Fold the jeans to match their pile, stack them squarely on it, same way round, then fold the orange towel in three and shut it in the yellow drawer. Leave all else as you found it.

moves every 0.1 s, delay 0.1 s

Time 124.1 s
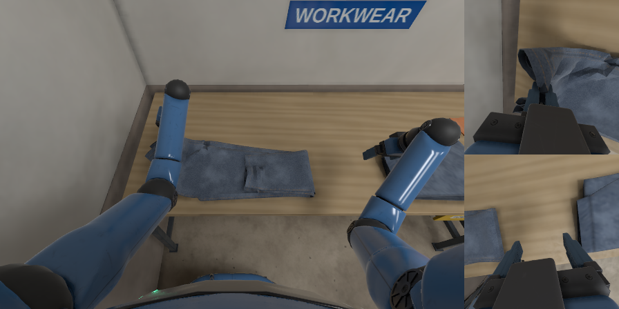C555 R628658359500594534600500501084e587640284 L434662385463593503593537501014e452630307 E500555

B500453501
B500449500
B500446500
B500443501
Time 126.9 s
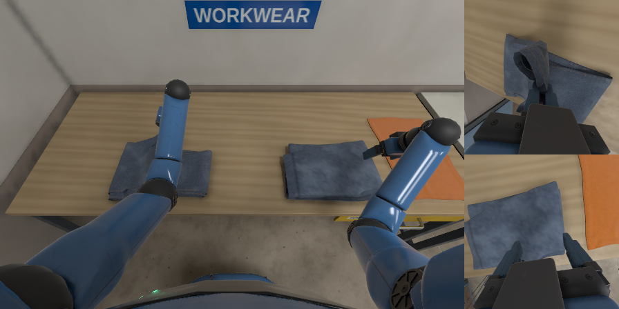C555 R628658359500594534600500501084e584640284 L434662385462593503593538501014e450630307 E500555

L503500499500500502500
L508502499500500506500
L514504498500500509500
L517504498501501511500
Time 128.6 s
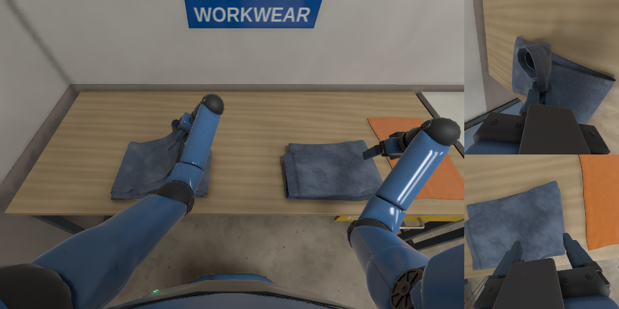C555 R628658359500594534600500501084e584640284 L446666383438579504579562500014e461630305 E500555

R500522500e500522499 L500522500e500521500
R500521500e500521500 L500521500e500521500
R500516500e501519501 L500516500e500519500
R500508499e501511501 L500507499e500511500
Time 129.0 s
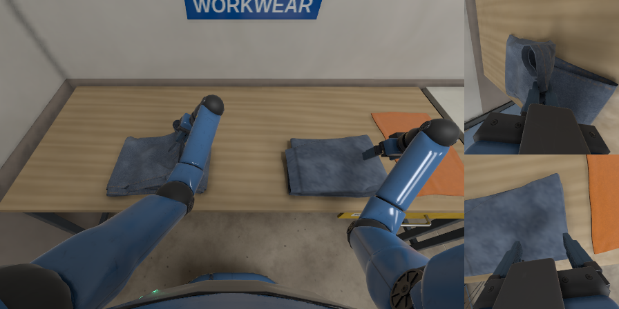C555 R628659359500594534600500501084e584639284 L446666383438579503579562500014e461629304 E500555

hold
hold
hold
R500500500
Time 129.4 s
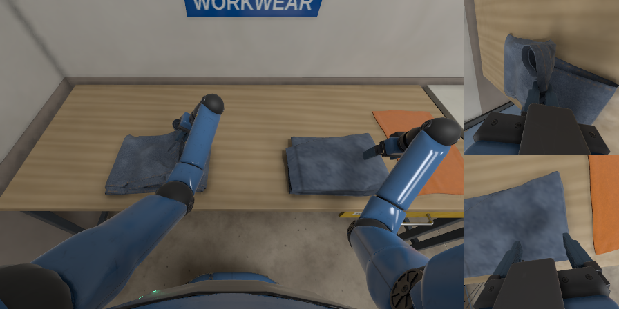C555 R628658359500594534600500501084e584640284 L446665383438579504579562500014e461630305 E500555

hold
hold
hold
L504502499500499503500
L508504499500499506500
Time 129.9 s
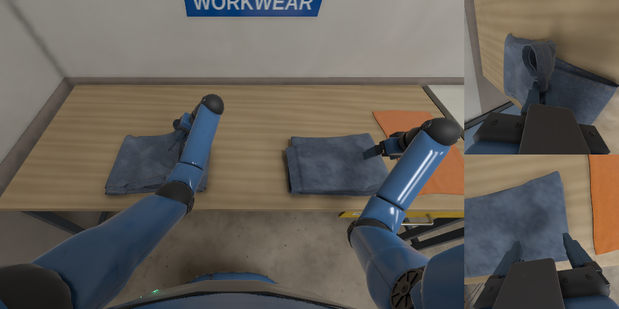C555 R628658359500594534600500501084e584640284 L446666383438578503578562500014e461630305 E500555

L513507498500499510500
L516509498499499512500
L518510498499499512500
L518510497499499512500
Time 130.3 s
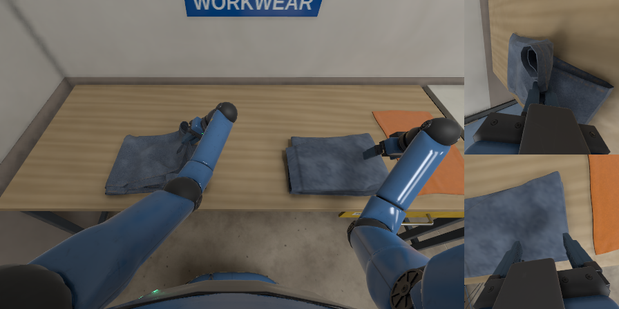C555 R628658359500594534600500501084e584640284 L452669383426568501568574501014e466627306 E500555

L514508498499499510500
L510505498499499507500
L506502499500500503500
hold
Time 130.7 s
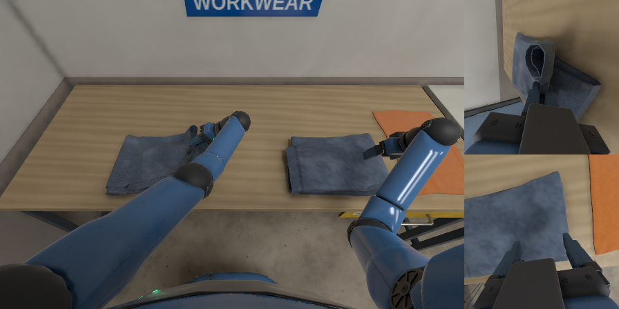C555 R628658359500594534600500501084e584640284 L457673382418557499557582500014e474618311 E500555

hold
L500499499
hold
hold
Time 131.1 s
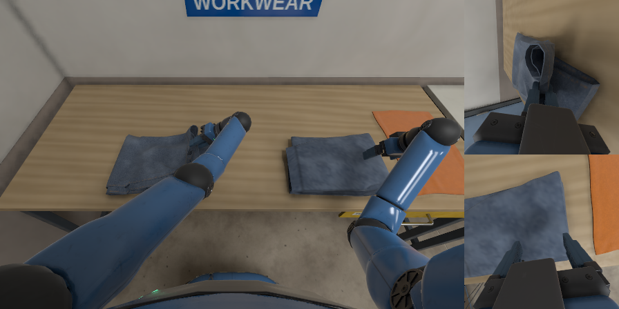C555 R628658359500594534600500501084e584640284 L457673382418557500557582501014e474618311 E500555

hold
L503499500500500499500
L506500500500500498500
L509501499500501497500
L511501499501501497500
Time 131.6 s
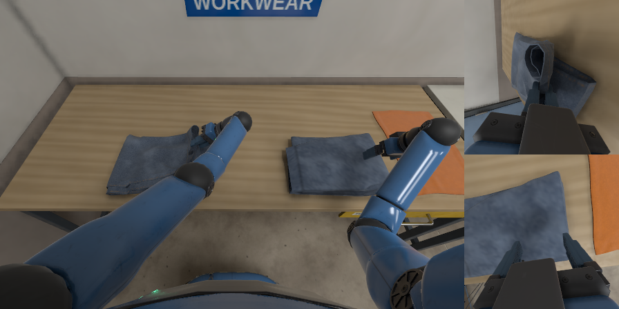C555 R628658359500594534600500501084e584640284 L459673382419559500559581500014e475618311 E500555

L511501499501501496500
L511500500501501496500
L509501499501501497500
L507501500501501498500
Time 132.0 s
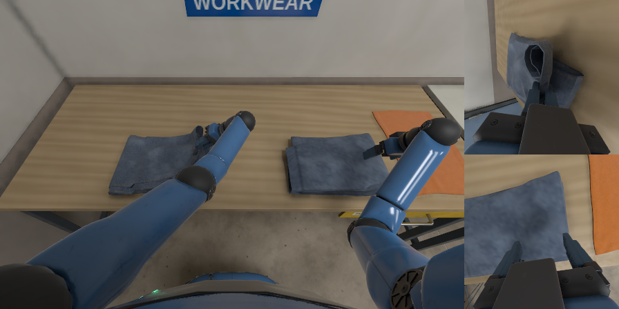C555 R628658359500594534600500501084e584640284 L464673382422563502563578501014e476619310 E500555

hold
hold
L501499499
hold
hold
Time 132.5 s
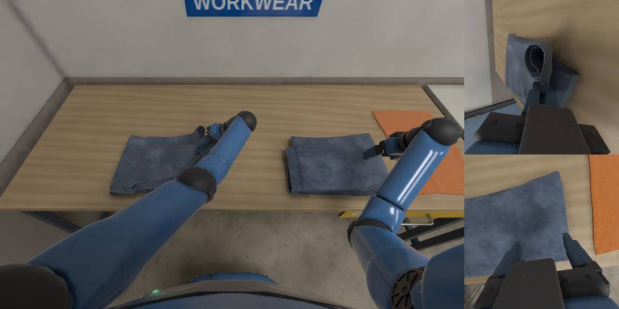C555 R628658359500594534600500501084e584640284 L465674381423564503564577501014e476619309 E500555

L500499500
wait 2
L504499500500500499533
L508499500500501497500
L512498499500501496500
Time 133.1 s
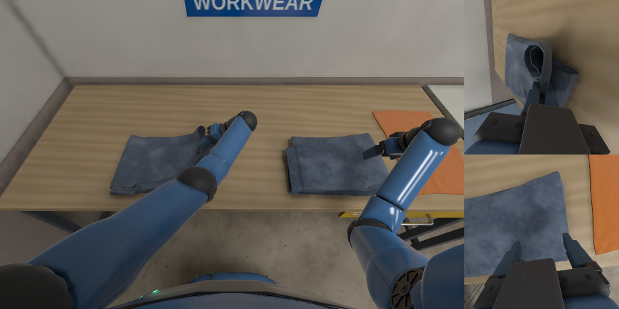C555 R628658359500594534600500501084e584640284 L466674381424565503566576500014e476619309 E500555

L514497499500501495500
L515495499500501495500
L514494499501500495500
L513493498501500493500
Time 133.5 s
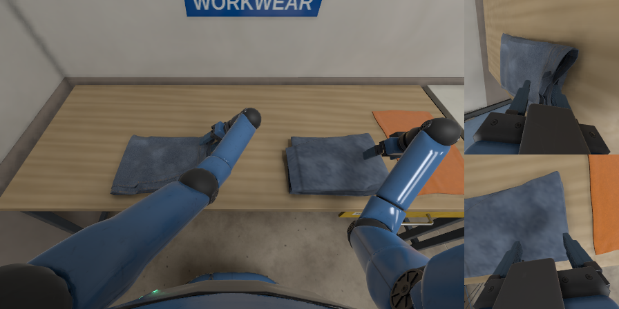C555 R628658359500594534600500501084e584640284 L472672381429570504570571500047e477620308 E500555

L512492498500501492500
L511492497500501492500
L510490497501500492500
L510489497501500492500
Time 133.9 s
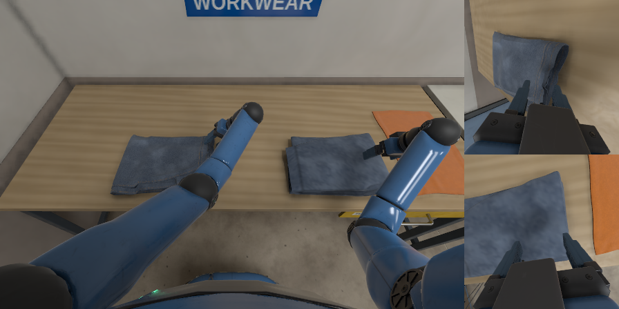C555 R628658359500594534600500501084e584640284 L477669380438578506578562500047e477622306 E500555

L509488496500500492500
L506490496500500494500
L503493497500500496500
L502496499
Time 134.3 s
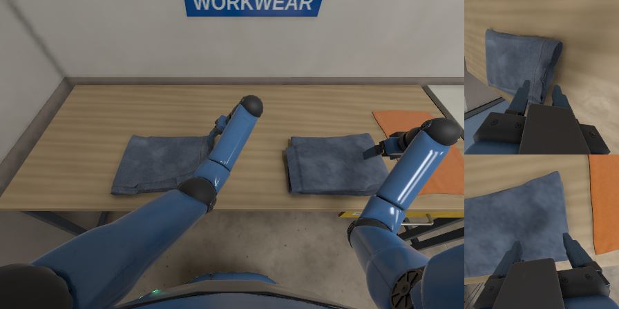C555 R628658359500594534600500501084e584640284 L481664379447584507585553500047e476625304 E500555

L501498500500500499500
hold
hold
hold
R500495500e500495500 L499495500e500495500
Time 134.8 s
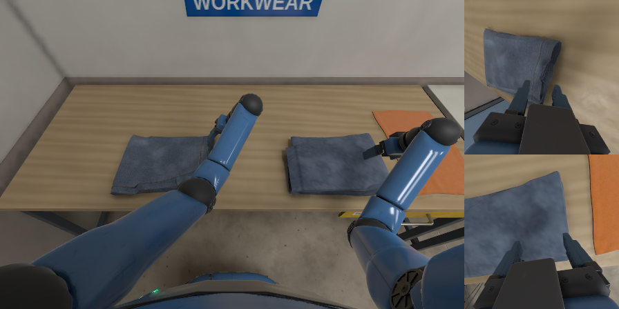C555 R628658359500594534600500501084e584640284 L481664379448585507585553500047e476625304 E500555

R500486500e500487500 L499487500e500487500
R500479499e500481500 L500479499e500481500
R500475499e501478501 L500474499e501479500
R500474499e501478502 L500474499e501479501
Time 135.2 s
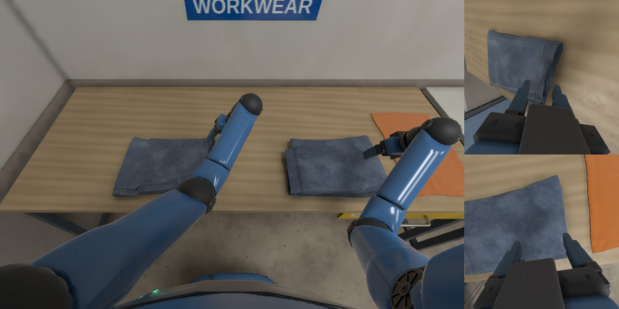C555 R628657359500594534600500501084e584639284 L481663379447585507585553500047e476625304 E500555

R500478500e500479501 L500478500e500479500
R499481500e499480499 L500481500e500479500
R499485500e498481498 L500485500e500480499
R500491500e499488498 L500492500e500487499
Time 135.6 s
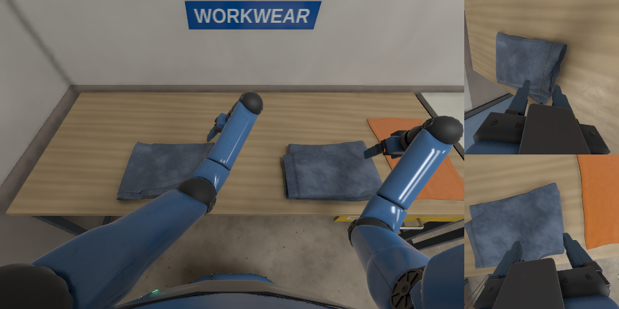C555 R628657359500594534600500501084e584639284 L481662379447585507585553500047e476624305 E500555

hold
hold
hold
hold
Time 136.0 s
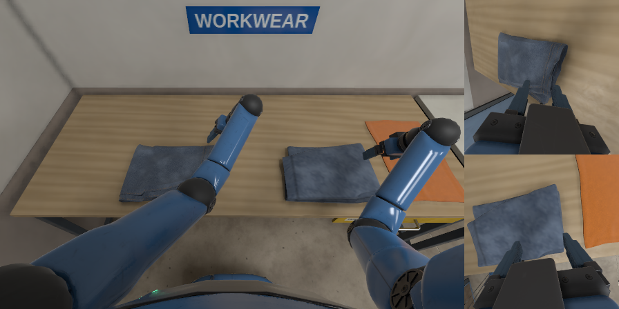C555 R628658359500594534600500501084e584640284 L481664379447585507585553500047e476625304 E500555

R494501501500496499496 L498498499501500499510
R488503501499492498500 L496497498502501498500
R482505502499488497500 L492497497503502497500
R476506504499485497500 L490497497504502496500
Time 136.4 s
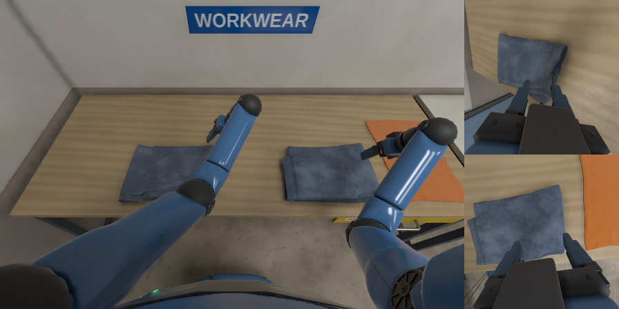C555 R626659360499594533600499507084e583640284 L480663378449585508586551500047e474626303 E500555

R473507504498483497500 L488496496505502495500
R473506504498482496500 L487496495505502495500
R474506504499483496500 L485496495504502496500
R473507503499483497500 L484496495504502496500
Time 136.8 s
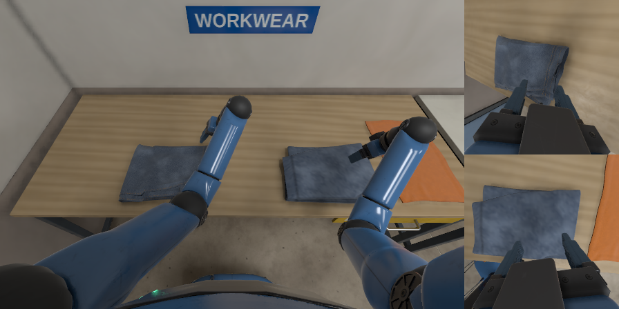C555 R613662362496595530594493534080e577642284 L475661376456588517590544501057e468634297 E500555

R473507503498483497500 L484497495504502495500
R473506504498483496500 L482498494504501495500
R472506504498483496500 L481499494504502496500
R471507503499483497500 L480499494504502496500
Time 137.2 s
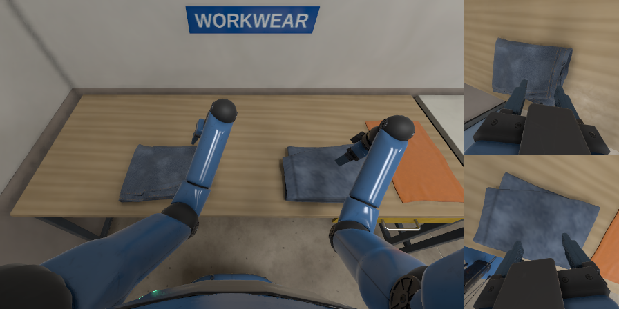C555 R603665363494596527583490555080e573643284 L468660374462590523592538501057e463639293 E500555

R470506503500483497500 L480499494504501496500
R470505504500483498500 L478499493503501495500
R469506504500482499500 L475500492502501495500
R469507504500482499500 L473500491502500496500
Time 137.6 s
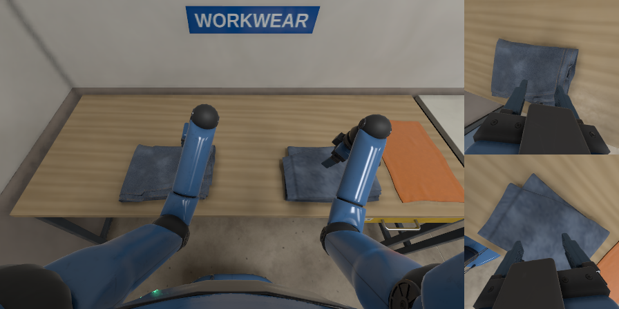C555 R590668365492597524565487575080e568645283 L459660372469591529595532500057e457643287 E500555

R468506504501483499500 L471500491502500496500
R467505504501483499500 L469500490503501495500
R467505503501482498500 L467500490503501495500
R467505502501482498500 L466500490502500495500
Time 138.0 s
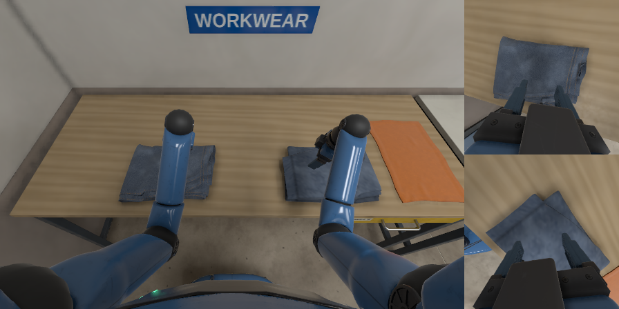C555 R576671366488597522542485589080e563646283 L446660367476592532597525500057e450647280 E500555

R467506503501483499500 L466500490502500496500
R467506503500483499500 L467500490502500496500
R467505503500483499500 L468499490502500496500
R468505503501483499500 L468499490502501496500
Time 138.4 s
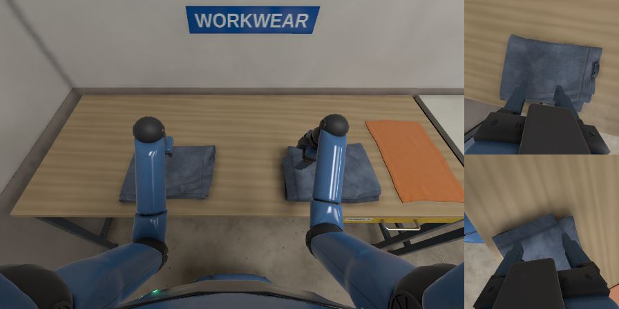C555 R559674368484597518513484598080e557646284 L430660363484592536599517501057e442650274 E500555

R468505502502482500500 L468500490502500496500
R467504502502482500500 L468501489501500496500
R467504502502483500500 L467501489501500497500
R467505503502483500500 L467501490501500497500
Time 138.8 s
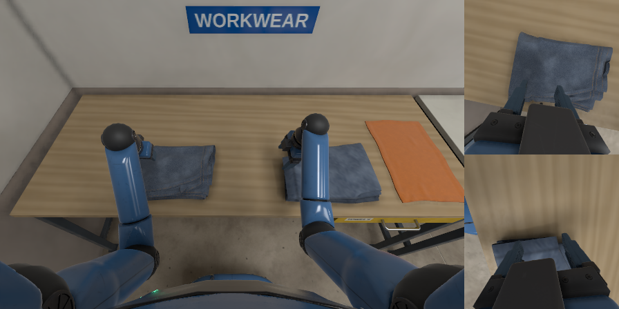C555 R547676369481597516490482598080e554646284 L417660359489592538599511500057e438651271 E500555

R467505503502482501500 L467501490500500497500
R467504502503482501500 L468501490500500497500
R468503502503483500500 L469502490501500497500
R468504502502483500500 L469502490501500498500
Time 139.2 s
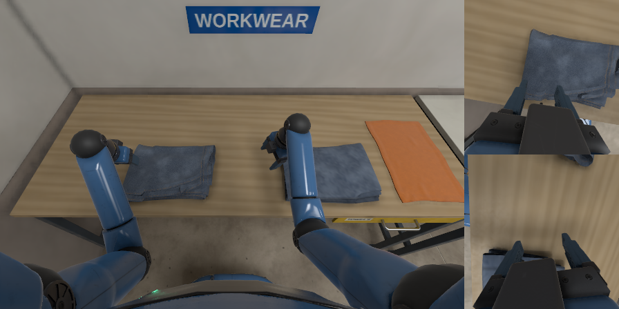C555 R532678370477596514464478591080e550645286 L403661354494592539600506500057e433650270 E500555

R469504501502483500500 L470502490501500498500
R469505501502483500500 L472502491501500497500
R470504501503483501500 L473502491500500497500
R471504501503483501500 L475502492500499498500
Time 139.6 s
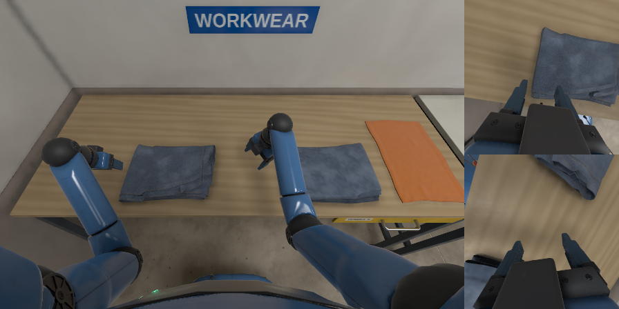C555 R518680371474596510441476578080e546643288 L390662350498591541600502500057e428650269 E500555

R472504500503483501500 L476502493
R473504501504483502500 L477502493
R473504501504483502500 L478502493
R473504500504483502500 L479502493
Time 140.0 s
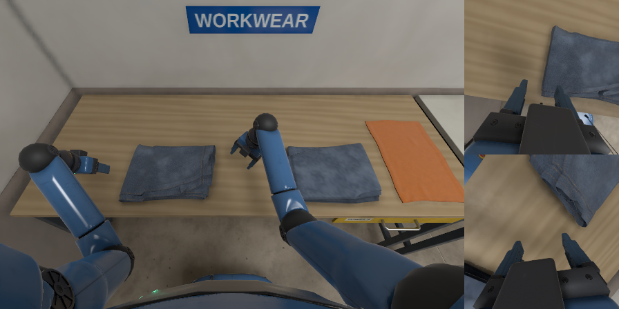C555 R506682371470595507424472558080e542642290 L379663346500591541600500501057e424649269 E500555

R474504500504483501500 L479502494
R475504500505483501500 L480503494
R475504500504483502500 L481503494
R475504500504483502500 L482503494
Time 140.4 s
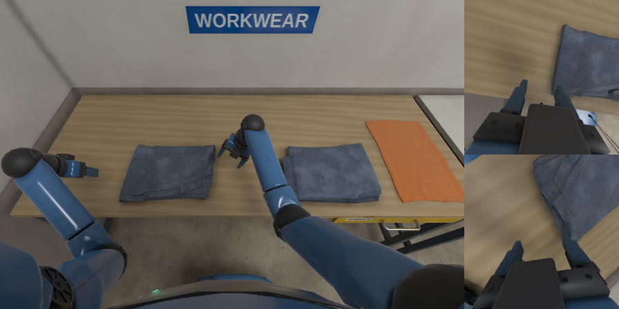C555 R494684371467594505412467534080e537640293 L370664344500591541600500501057e420648269 E500555

R476504500504483502500 L483502495
R478504500504484502500 L485503495
R482503500503487501500 L489502496
R487502499502491501500 L492501497
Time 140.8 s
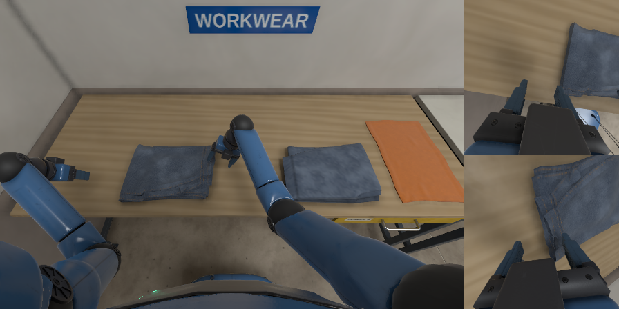C555 R483686371463593501407463509080e533637296 L362666341500591541600500501057e416647269 E500555

R493500499502495501500 L496500499
hold
R501500500500500500500
hold
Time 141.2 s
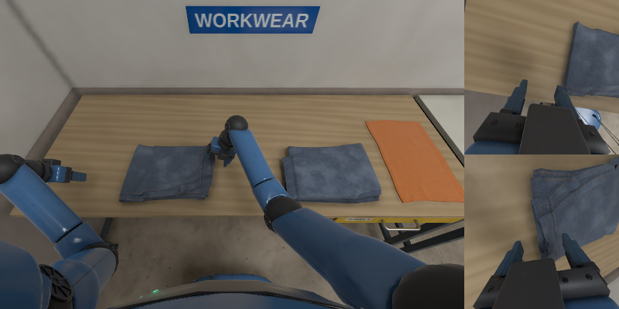C555 R480687371463593500407463499080e532636297 L360666341499591541600500501057e415646269 E500555

hold
hold
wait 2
R499500500
hold
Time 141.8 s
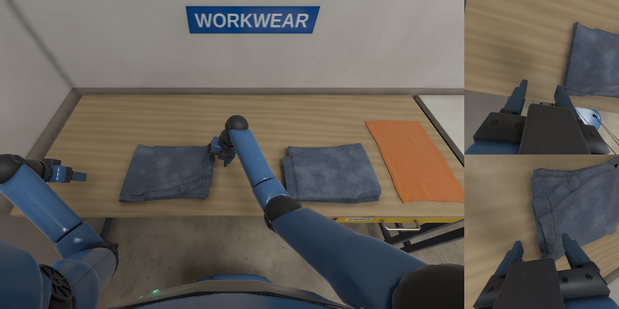C555 R480687371463593500407463500080e532635297 L360666341499591541600500501057e415646269 E500555

hold
hold
R496502499
R492506499
R488511500
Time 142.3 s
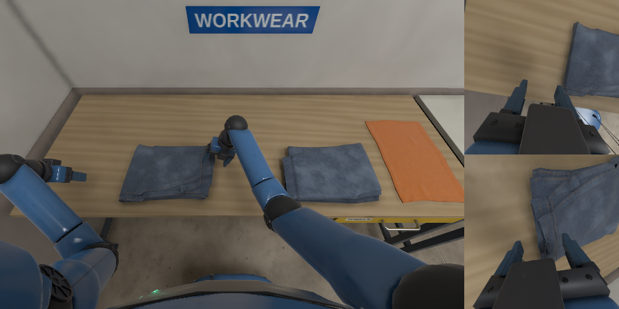C555 R478688371463593500407463500080e530635297 L360666341499591541600500501057e415646269 E500555

R486514500
R487516500
R490517500
R494515500
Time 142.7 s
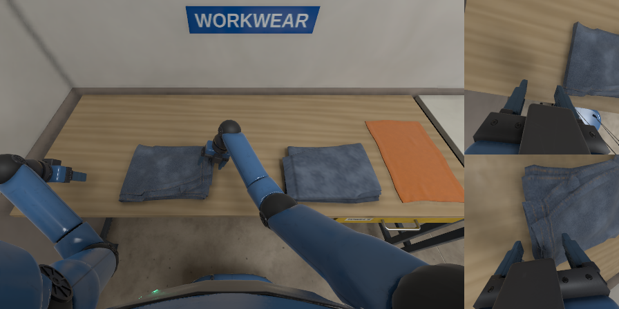C555 R473694371463593499407463499080e528633299 L360666341499591541600500501057e415646269 E500555

R496510500
R498505499
hold
hold
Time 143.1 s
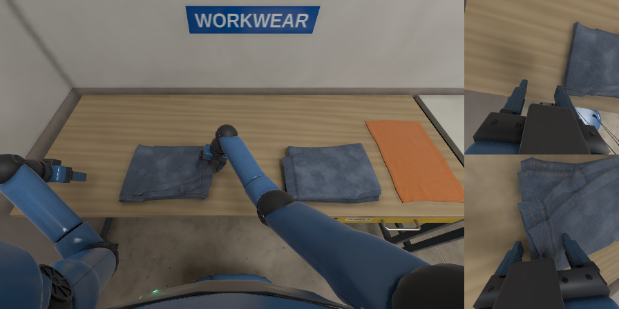C555 R471698371463593500407463499080e527632300 L360666341499591541600500501057e415646269 E500555

hold
R500500500
R500501500
R500501500
R500501500
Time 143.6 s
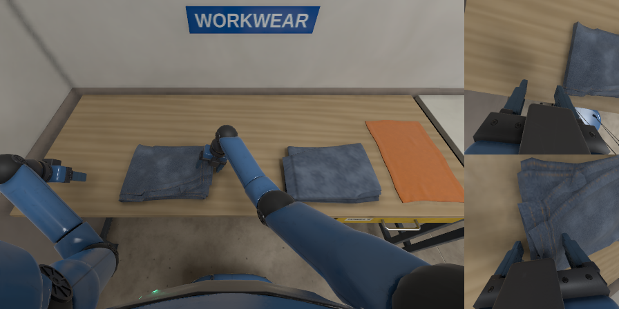C555 R471699371463593500407463500080e527632299 L360666341499591541600500501057e415646269 E500555

R501501500
R501502500
hold
R500501500
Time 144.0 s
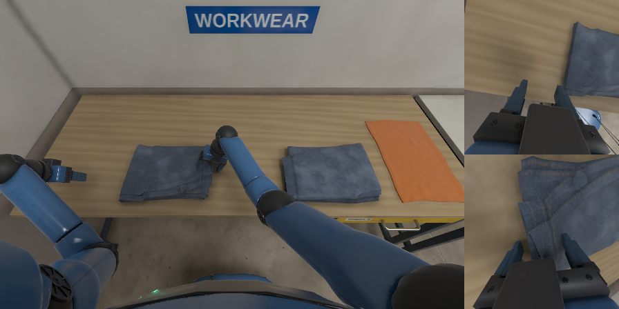C555 R471699371463593500407463500080e527632300 L360666341499591541600500501057e415646269 E500555

R500501500
R500501500
R500501500
hold
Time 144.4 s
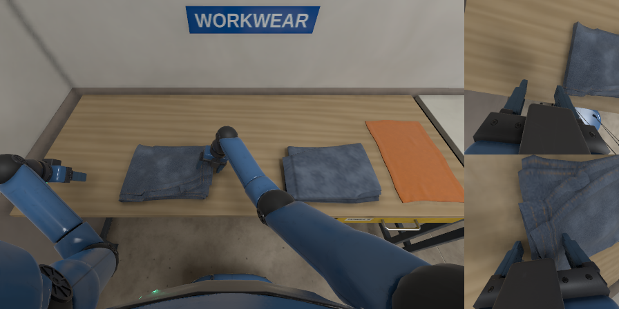C555 R471700371463593500407463500080e527631300 L360666341499591541600500501057e415646269 E500555

R500501500
hold
R500501499
R500501499
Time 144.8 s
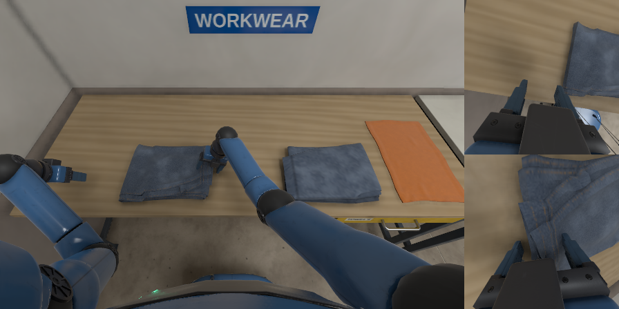C555 R471700371463593500407463500080e527631300 L360666341499591541600500501057e415646269 E500555

R500502500
hold
R500501500
R500502500
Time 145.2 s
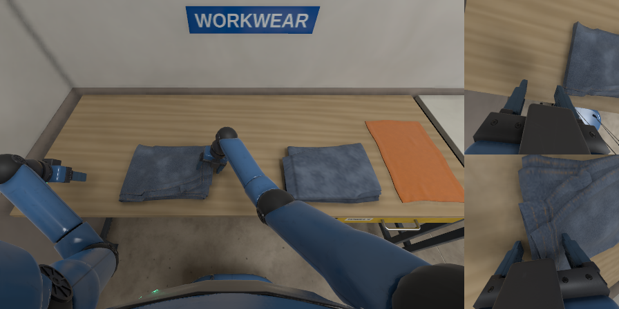C555 R471701371463593500407463500080e526631300 L360666341499591541600500501057e415646270 E500555

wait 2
R499502500500500500493
R497502500
R496502500
R494502500
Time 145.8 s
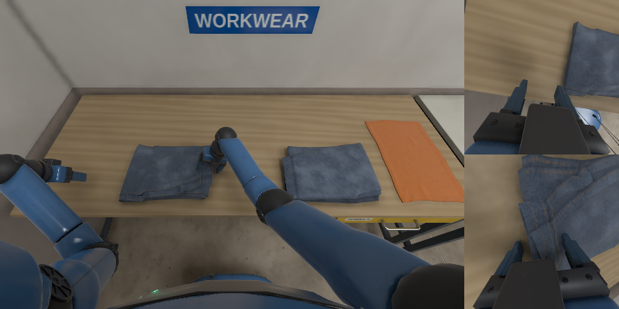C555 R471701371464593500407464500080e526631301 L360666341499591541600500501057e415646270 E500555

R496501500500500501493
R497501500
hold
hold
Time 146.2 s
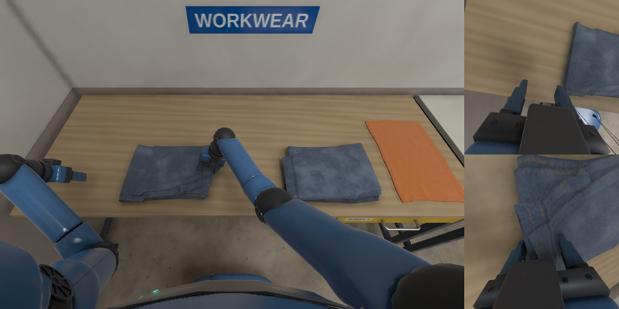C555 R469702371463593500407463500066e525630301 L360666341499591541600500501057e415646270 E500555

R500500500500500500493
R498500500
R496500500500500500493
R496501500
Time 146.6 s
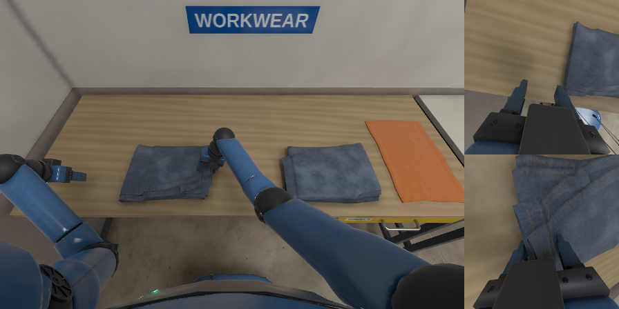C555 R469702371463593500407463500053e525630301 L360666341499591541600500501057e415646269 E500555

R497501500500500500497
R498501500
hold
hold
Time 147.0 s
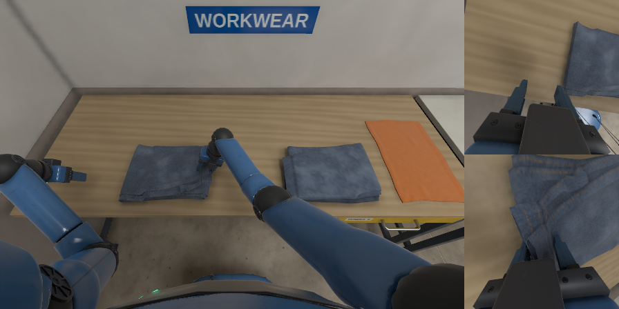C555 R467702371463593500407463500049e524629302 L360666341499591541600500501057e415646269 E500555

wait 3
R499500500500500500493
R497501500
R495502500500500500493
R495502499
R496502499500500500493
